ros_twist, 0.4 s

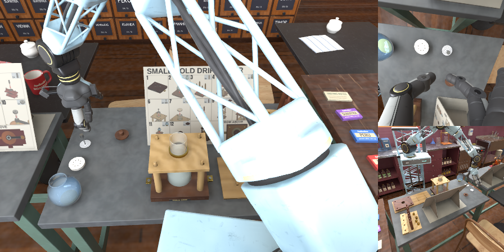R 550 598 143, 0 -1 -100, 97 24 0, 23, tips 0 -24 176, 30 125 157, 0 22 178, -30 124 157. Camera -33 167 765, 70 9 -71, 13 -99 1

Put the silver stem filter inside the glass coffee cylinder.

twist: {linear: {x: 0.033, y: 0.113, z: -0.114}, angular: {x: 0.00, y: 0.00, z: 0.00}}
gripper: {position: 0.024}
thumb: {thumb_x: 0.000, thumb_y: 0.000, thumb_z: 0.000}
index: {index_x: 0.000, index_y: 0.000, index_z: 0.000}
middle: {middle_x: 0.000, middle_y: 0.000, middle_z: 0.000}
ring: {ring_x: 0.000, ring_y: 0.000, ring_z: 0.000}
